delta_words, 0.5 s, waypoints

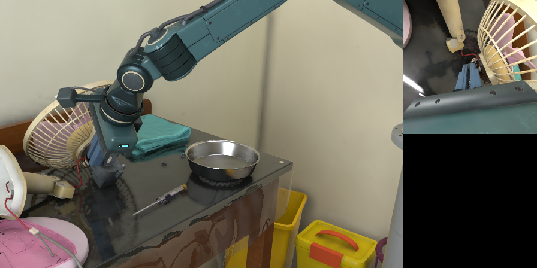R -173 353 813, -40 82 41, -36 -55 75, 6. Camera 426, 1 35 94, 100 -4 0

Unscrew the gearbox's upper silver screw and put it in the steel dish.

R right 2 down 1 near 2 tipaway 9 ccw 19 tipright 9 close 6
